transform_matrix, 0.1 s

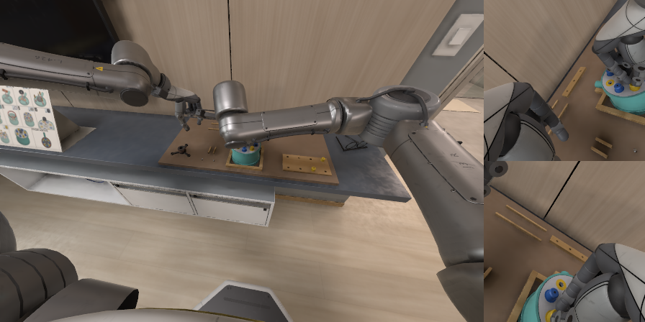R 591 98 110, 0 0 -100, 99 -13 0, 0, tips 17 42 133, 17 60 135, 7 47 77, -11 43 68. L 596 261 168, 0 0 -100, -85 52 0, 19, tips 14 -26 134, 16 -75 135, 7 -47 80, -11 -43 72. Base. Head 9 45. Camera 133 14 484, 69 11 -71, 15 -99 0
right matrix: 0.125 0.992 -0.002 0.591 0.992 -0.125 0.003 0.098 0.003 -0.002 -1.000 0.110; gripper: 0.000; thumb: 0.017 0.042 0.133; index: 0.017 0.060 0.135; middle: 0.007 0.047 0.077; ring: -0.011 0.043 0.068
left matrix: -0.519 -0.855 -0.005 0.596 -0.855 0.519 0.001 0.261 0.001 0.005 -1.000 0.168; gripper: 0.019; thumb: 0.014 -0.026 0.134; index: 0.016 -0.075 0.135; middle: 0.007 -0.047 0.080; ring: -0.011 -0.043 0.072
base: 0.000 0.000 0.000
head: 0.154 0.789

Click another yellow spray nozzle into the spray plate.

right matrix: 0.126 0.992 0.001 0.592 0.992 -0.126 0.001 0.098 0.001 0.001 -1.000 0.139; gripper: 0.014; thumb: 0.015 0.028 0.134; index: 0.016 0.073 0.135; middle: 0.007 0.047 0.079; ring: -0.011 0.043 0.071
left matrix: -0.519 -0.855 -0.004 0.597 -0.855 0.519 0.002 0.261 0.001 0.005 -1.000 0.168; thumb: 0.015 -0.026 0.134; ring: -0.011 -0.043 0.071
